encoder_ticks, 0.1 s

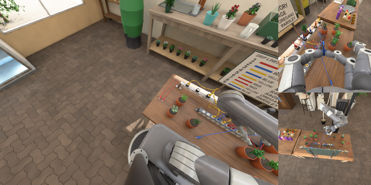R joints 86 62 97 143 123 -139 88, 435 -263 315, 24 -79 -57, -94 -33 6, 6, tips 0 -18 159, 30 94 176, 0 11 161, -30 101 174. Torso joints 747. Base. Head 35 61. Camera -6 194 858, 40 28 -87, 57 -82 0
3025,2759,3156,3677,3453,463,3045,6,0,-18,159,30,94,176,0,11,161,-30,101,174,747,0,0,2048,2447,2740

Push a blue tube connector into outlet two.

2920,2758,3069,3653,3431,469,3106,0,0,-2,149,30,94,176,0,-13,144,-30,101,174,746,0,0,2048,2447,2740
